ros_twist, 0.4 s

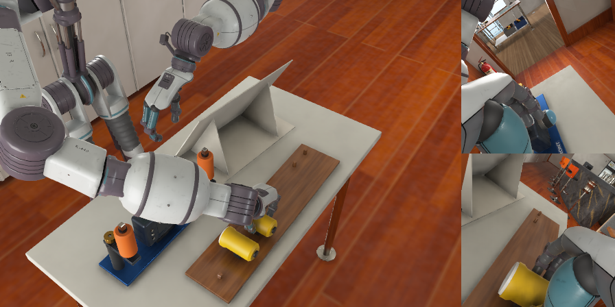R 722 -60 78, 0 8 -100, -1 100 8, 47, tips 21 24 153, 33 92 154, 9 92 154. L 408 -70 261, 0 0 -100, -4 100 0, 61, tips 22 -17 153, 34 -99 155, 9 -99 154. Base. Camera 1124 -718 1080, -43 57 -70, 80 60 0

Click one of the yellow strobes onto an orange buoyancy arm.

right_twist: {linear: {x: -0.020, y: -0.037, z: 0.139}, angular: {x: 0.00, y: 0.00, z: 0.00}}
right_gripper: {position: 0.033}
right_thumb: {thumb_x: 0.000, thumb_y: 0.000, thumb_z: 0.000}
right_index: {index_x: 0.000, index_y: 0.000, index_z: 0.000}
right_middle: {middle_x: 0.000, middle_y: 0.000, middle_z: 0.000}
left_twist: {linear: {x: 0.000, y: 0.000, z: 0.000}, angular: {x: 0.00, y: 0.00, z: 0.00}}
left_gripper: {position: 0.061}
left_thumb: {thumb_x: 0.000, thumb_y: 0.000, thumb_z: 0.000}
left_index: {index_x: 0.000, index_y: 0.000, index_z: 0.000}
left_middle: {middle_x: 0.000, middle_y: 0.000, middle_z: 0.000}
cmd_vel: {linear: {x: 0.000, y: 0.000}, angular: {z: 0.000}}
